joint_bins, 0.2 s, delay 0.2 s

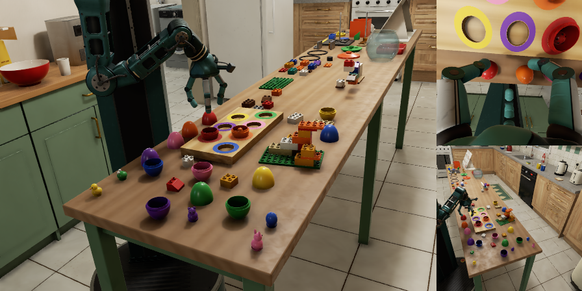R joints -91 -12 135 19 -87 154, 43 263 90, 1 0 -100, 53 -85 1, 76, tips 0 -46 153, 40 23 152, -40 23 152. Torso joints 766. Base. Camera 1240 278 487, -91 1 -41, 4 100 -8

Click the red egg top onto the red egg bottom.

113 130 122 126 133 130 134 128 128 128 128 128 128 128 128 128 128 128 128 128
